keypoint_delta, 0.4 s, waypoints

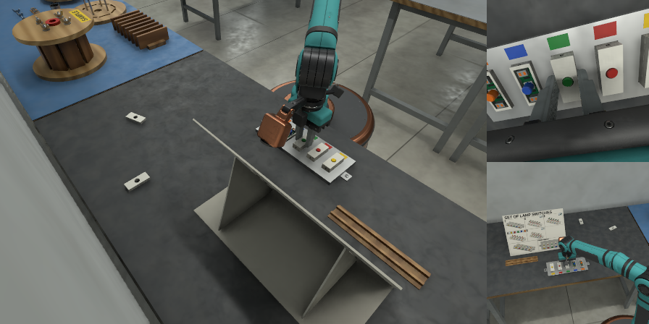R 162 605 637, 0 100 0, 66 0 -75, 26. Base. Camera 636, -1 74 67, 100 1 0

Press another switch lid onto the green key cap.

R500500500490500511510500489
